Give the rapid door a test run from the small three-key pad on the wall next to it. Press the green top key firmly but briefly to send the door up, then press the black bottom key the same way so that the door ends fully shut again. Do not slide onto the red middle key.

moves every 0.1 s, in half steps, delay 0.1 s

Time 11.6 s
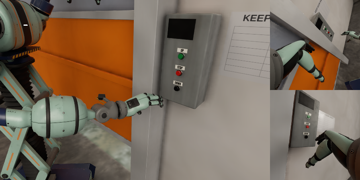C523 R518581398552560561576435499094t517494625i521605624m504600626r488599623e399554334 L446482445497598520401500484096t515512623i521394624m504394625r487393622e394432510

Rr500505499
hold
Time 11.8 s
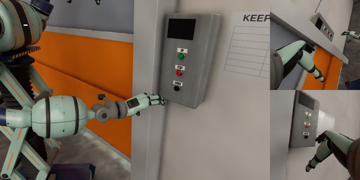C523 R518581398552560561576435499096t515488623i521604625m504605626r487605622e399554334 L446481445497598520401500484096t515512623i521394624m504394625r487393622e394432510

hold
hold
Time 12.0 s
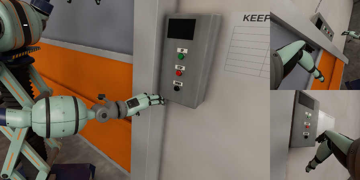C523 R518581398552560561576435499096t515488623i521604625m504606625r487607622e399554334 L446481445497598520401500484096t515512623i521394624m504394625r487393622e394432510

hold
hold
